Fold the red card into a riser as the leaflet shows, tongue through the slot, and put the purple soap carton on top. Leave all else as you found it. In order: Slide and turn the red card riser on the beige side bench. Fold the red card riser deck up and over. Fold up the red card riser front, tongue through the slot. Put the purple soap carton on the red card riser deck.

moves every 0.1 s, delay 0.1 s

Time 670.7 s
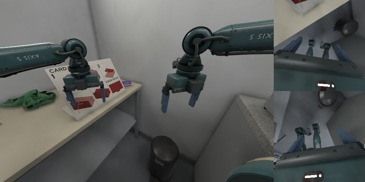C528 R539554316500600500596500527110e604497280 L448561332500600500596500528110e402516273 E484528

hold
E508500
E527501
E556502
E587504
E615505
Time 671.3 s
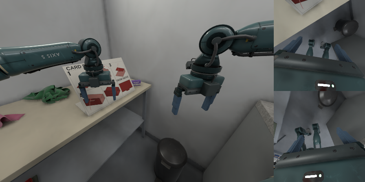C528 R551554310500600500599500512110e611497264 L464561338500600499599500513110e410516287 E492528

E636506
E651506
E656506
E652506
E638505
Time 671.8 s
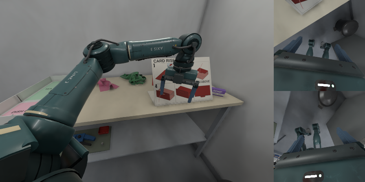C530 R595553250500600500580500440110e606496176 L553560332500600500580500440110e478515333 E537530

E617505
E589504
E556502
hold
hold
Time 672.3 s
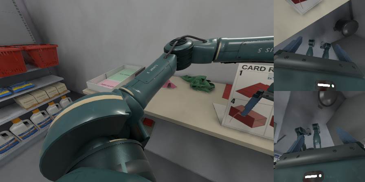C531 R595553199500600500539500408110e567496130 L598560291500600500540500408110e535514330 E567531

hold
hold
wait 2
L497500503497494501474
L494500506493487502500
L491500511488478504500
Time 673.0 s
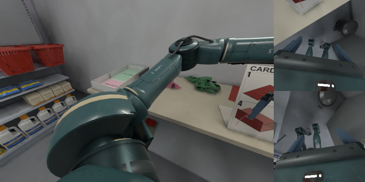C531 R593553196500600500535500406110e563496127 L600560288499600498539499408109e538515329 E569531

L489500515484471506500
L487499518481466507500
L486498519479462507500
L486498520479461507500e463513530
L487498520479461508500e459512527
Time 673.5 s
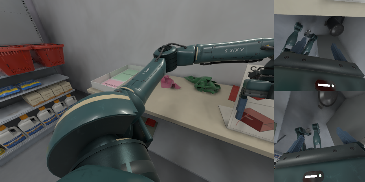C531 R593553196500600500535500406110e563496127 L594559296499594466583482448084e526521343 E569531

L488498520478461508500e457515525
L490498522478461507500
L497500522479461507500
L505503522479461508500
L515508523479462508500
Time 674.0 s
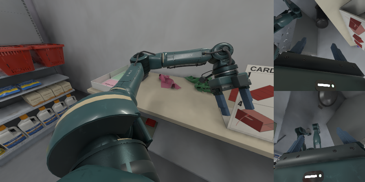C531 R594553196500600500535500406110e563496127 L589558307521577440597488519084e503530355 E569531

L524511524479462507500
L527513522480464507500e490505502
L525512521483468506500
L519508517487475504500
L513506511491484503500
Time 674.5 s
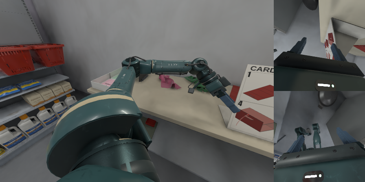C531 R593553196500600500535500406110e563496127 L601564320559557443556523580084e493535358 E569531

L507503505496492502500
L502501501
hold
hold
L503507500
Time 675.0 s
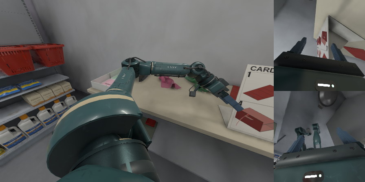C531 R594553196500600500535500406110e563496127 L604566323565555448542531585084e493535358 E569531

L508514499
L515520493500501500500
L519520487
L515515481500500500500
L508508480500498500500
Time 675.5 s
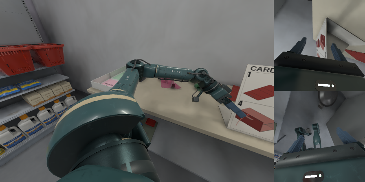C531 R593553196500600500535500406110e563496127 L610573320565555447543531585084e499538357 E569531

L501502483
L497499487500499500500
L497498493
hold
hold
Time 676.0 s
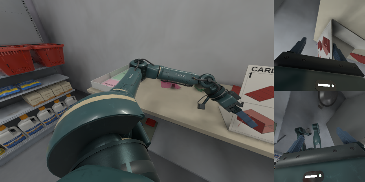C531 R593553196500600500535500406110e563495127 L611575312566555449541531586084e502536357 E569531

hold
L499500494500498500500
L497500487500497500500
L495500480500496500500
L494500477500495500500e500480497
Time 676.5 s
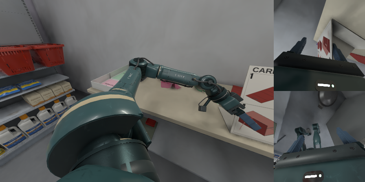C531 R593553196500600500535500406110e563496127 L610575308568555451538531587084e501535357 E569531

L495499479500496499500
L496499485500497500500
L494498498
L491494510
L481487520501500501500
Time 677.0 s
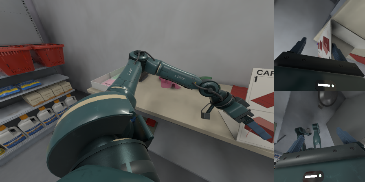C531 R593553196500600500535500406110e563496127 L607574302571555455533531589084e501527355 E569531

L473483527503501502500
L477489540508504507500
L484499551513507512500
L489505557515509515500e504495499
L491507559516509516500e513490497
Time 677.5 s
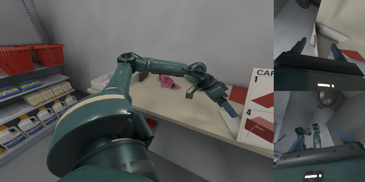C531 R593553196500600500535500406110e563496127 L596569323560569459536522591084e489530358 E569531

L492507559516509516500e520488495
L492507560516509516500e525489494
L491506560517509516500e527487492
L491507559517509515500
L492505557516509515500
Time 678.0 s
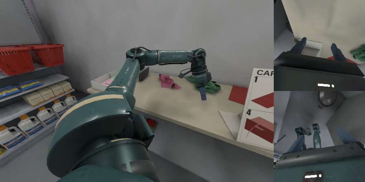C531 R594553196500600500535500406110e563496127 L591573356530592476547508588084e499524355 E569531

L493505553515508514500
L495504541512506511500
L496503528508504507500
L498501514504502504500
L500500505
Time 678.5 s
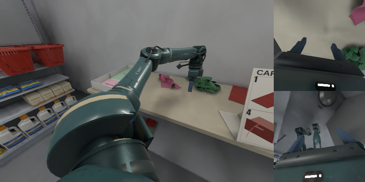C531 R593553196500600500535500406110e563496127 L588575378509599493557501582084e514523350 E569531

L500500501501500500500
hold
hold
hold
R500497500e500497500 L501497500e501495499
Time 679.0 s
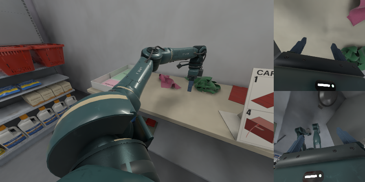C531 R593553196500600500535500406110e563496127 L588575378509599494557500582084e515523350 E569531

R500491500e500491500 L501491500e501489499
R500484500e500484500 L500484500e500483500
R500479500e500480500 L500479500e500480500
R500475500e499478500 L500475500e501478499
R500475500e499478500 L500476500e501478499
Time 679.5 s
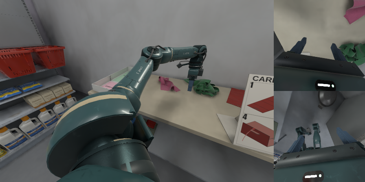C531 R594552196500600500535500406110e563497127 L588574378509599494557500582084e515523349 E569531

R500477500e499479500 L500477499e500479500
R500481500e500480500 L500481499e500481500
R500482500e500481500 L500482500e500481500
R500482500e500481500 L500482500e500481500
R500481500e500481500 L500481500e500481500
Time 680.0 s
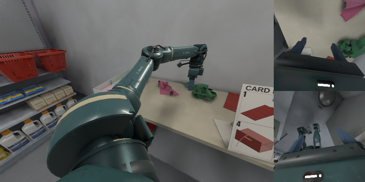C531 R593551196500600500535500406110e562496127 L588573378509599494557500582084e515523349 E569531

R500481500e500481500 L500481500e500481500
R500481500e500481500 L500481500e500481500
R500482500e500481500 L500482500e500481500
R500481500e500481500 L500481500e500481500
R500481500e500481500 L500481500e500481500
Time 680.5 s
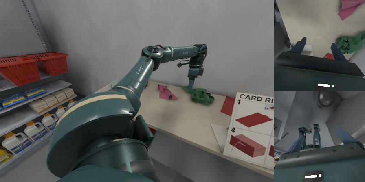C531 R593551196500600500535500406110e562496127 L588573378509599494557500582084e515523349 E569531

R500482500e500481500 L500482500e500481500
R500485500e501482499 L500485500e500483501
R500490500e502486499 L500490500e499486501
Re501493499
hold
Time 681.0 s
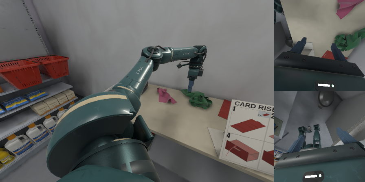C531 R594553196500600500535500406110e563495127 L588575378509599494557500582084e515522349 E569531

hold
hold
hold
B502500499
B509501495
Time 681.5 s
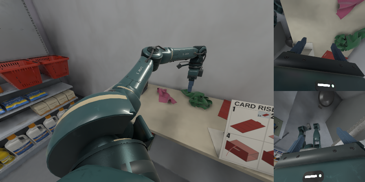C531 R593553196500600500535500406110e563496127 L588575378509599494557500582084e515522349 E569531

B521503489
B535504482
B546505477
B554505473
B559506470
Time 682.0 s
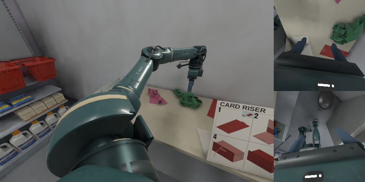C531 R593553196500600500535500406110e561496126 L588575378509599494557500582084e511522348 E569531

B560506469
B558506470
B552505473
B544504477
B534503482
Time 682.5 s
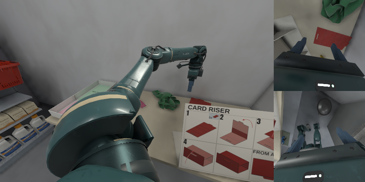C531 R593553196500600500535500406110e561496126 L588575378508599494557500582084e511522348 E569531

B521502489
B508501496
hold
hold
hold
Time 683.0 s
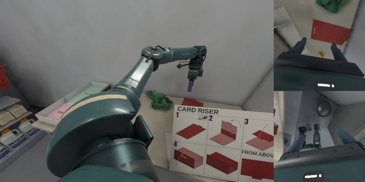C531 R594553196500600500535500406110e563496127 L588575378509599494557500582084e515522349 E569531

hold
hold
hold
L500508500
L501519500
L501532501
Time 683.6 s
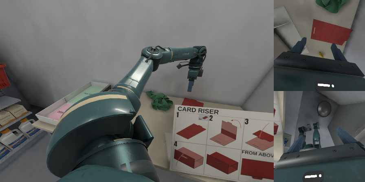C531 R593553196500600500535500406110e563496127 L588576378509599494557500582084e515523350 E569531

L501542501
L502549501
L502552501500501500500
L502553501
L502553501
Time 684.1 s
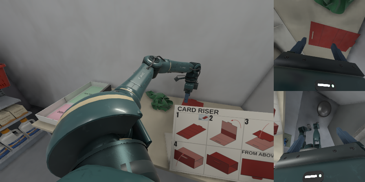C531 R593553196500600500535500406110e563496127 L588600378508599494557500582084e516533351 E569531

L502552501
L502548501
L502540501
L501531501e510516494
L500521500
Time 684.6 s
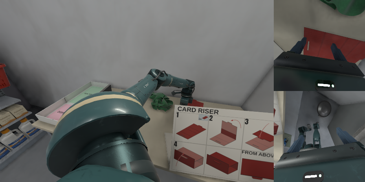C531 R593553196500600500535500406110e563496127 L589627379508599494558500582084e522547349 E569531

L499514500
L500507500
hold
hold
L495505499500504500500
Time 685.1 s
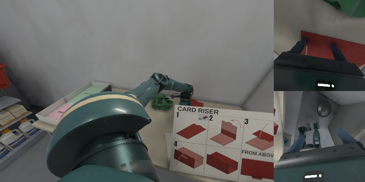C531 R594553196500600501535500406110e563496128 L589632379509599494558500582084e524550348 E569531

L490505497500509500500
L481505496501514500500
L475505496501517500500
L473506496500520500500
L475506496501522501500
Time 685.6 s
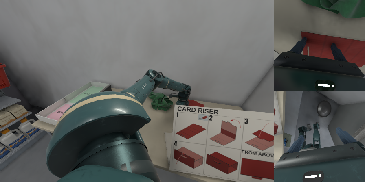C531 R593553196500600500535500406110e563496128 L583632377508599492572500570084e517547352 E569531

L477506496501522501500
L480506497500522500500
L481506497500521500500
L482506497501521500500
L482506496501522500500
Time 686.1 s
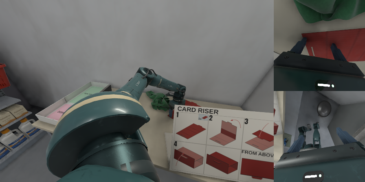C531 R593553196500600501535500406110e563496128 L573632375504599490593500536083e508546356 E569531

L480506497501522500500e486496504
L477506497500521500500
L474506497500519500500
L475506498500514500500
L480506500500509500500
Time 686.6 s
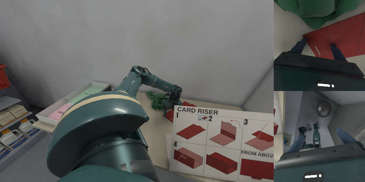C531 R594554196500600501535500406110e563496128 L563633373500599490600500498083e499545358 E569531

L487506501500505500500
hold
hold
L496505500
hold
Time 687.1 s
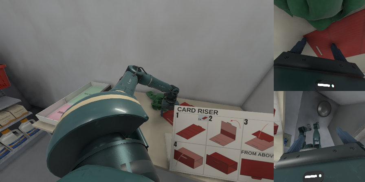C531 R593554196500600500535500406110e563496128 L559633372499600490599500490083e495544359 E569531

hold
L496497501499500500513
L497489500499497500500
L502486498500483499500
L506490496500467499500
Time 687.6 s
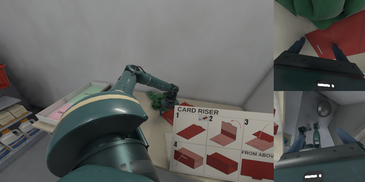C531 R593554196500600500535500406110e563496127 L558630372499599490600500495096e494543358 E569531

L507495496500458500500
L508498497499455500500
L508499496499455500500
L508500496500454500500
L508500497500454500500
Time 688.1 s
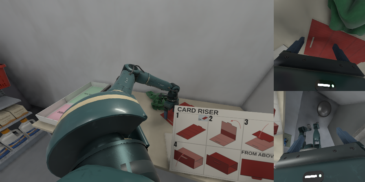C531 R593554196500600500535500406110e563496127 L562628370507599492573500569096e491543359 E569531

L508500497500454500500
L507500496500454500500
L507500496500454499500
L506500497500455499500
L506501497499457500500
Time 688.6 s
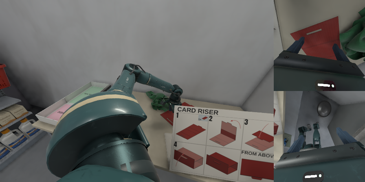C531 R593554196500600500535500406110e563496127 L566628368511599501493499600096e492542359 E569531

L505506498499466500500
L503512498500476500500
L501515499500487500500
L500513500
L500508500
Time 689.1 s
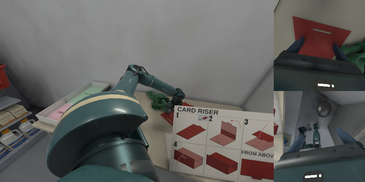C531 R593554196500600500535500406110e563496127 L568633367509599505449500586096e496543358 E569531

hold
hold
L496505498500504500500
L491505495500509500500
L484505493500515500500
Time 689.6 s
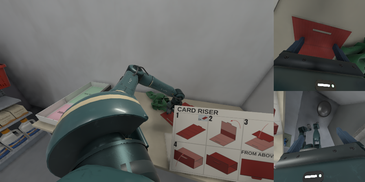C531 R593554196500600500535500406110e563496127 L567633367510599506452500588096e496544358 E569531

L478505492500519501500
L475506491500521501500
L473506492500521501500
L470506494500521502500
L468506496500520502500
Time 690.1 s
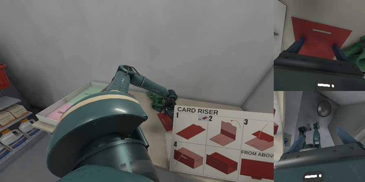C531 R594554196500600500535500406110e563496128 L556633363512599502485500599096e485544359 E569531

L473506498500515501500e475507497
L478506500500510501500e480507498
L486506500
hold
hold
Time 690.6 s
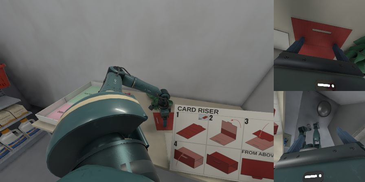C531 R593553196500600500535500406110e563496127 L547632362512599499504500600096e473545358 E569531

hold
L486506501500504501500
L475505501500507501500
L465506502501507502500
L458506503501506501500
L453506503500503501500
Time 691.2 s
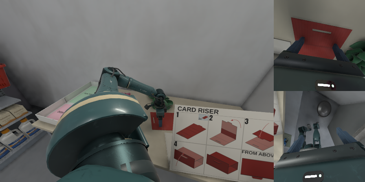C531 R593553196500600500535500406110e563495127 L539632362512599499510500599096e464546357 E569531

L452506503501500501500
L452506501501498502500
L453506499501497502500
L452506497501497501500
L453506496500496501500e464501472
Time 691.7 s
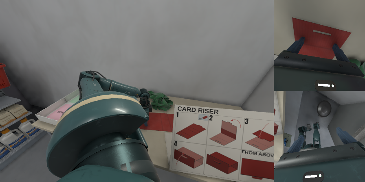C531 R593553196500600500535500406110e563495128 L514632363511599499509500600096e441547346 E569531

L454506492500495501500e465501469
L457507487500493501500e469498469
L465507486500492501500e477497474
L474505488500492502500e483496480
L485498493e488497486
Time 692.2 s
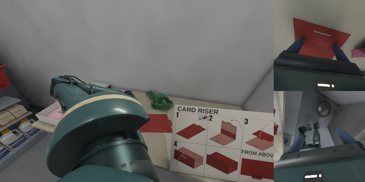C531 R593553196500600500535500406110e563496128 L493632358512599500497500600096e424547331 E569531

L494487497
L499470499
L500458499
L500455500e492497489
L499457500500500500500e493500490
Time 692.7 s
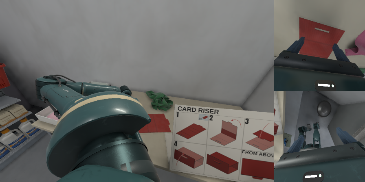C531 R593553196500600500535500406110e563495127 L489620356510599501494500600096e419543324 E569531

L500466500
L500477499
L500488500
L500496500
hold
